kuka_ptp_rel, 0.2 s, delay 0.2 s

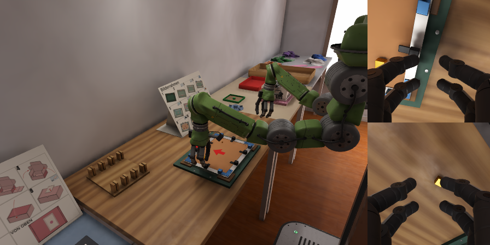R joints 11 -28 77 70 123 152 -28, 455 -243 81, 9 9 -99, -72 70 0, 30, tips 18 -23 147, 18 23 147, -18 23 147, -18 -23 146. L joints 17 -2 67 49 117 152 22, 515 333 79, 0 0 -100, -22 97 0, 25, tips 18 20 147, 18 -20 146, -18 -20 146, -18 20 146. Torso joints 679. Base. Camera 73 1042 668, 53 -72 -44, -81 -58 -3

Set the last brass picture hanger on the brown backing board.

R: PTP_REL {A1 -2.57, A2 -0.42, A3 4.09, A4 -6.48, A5 0.40, A6 -0.90, A7 -15.21}
L: PTP_REL {A1 -0.02, A2 -0.07, A3 0.08, A4 0.02, A5 -0.04, A6 0.03, A7 -0.02}
L: GRIP(25.1)
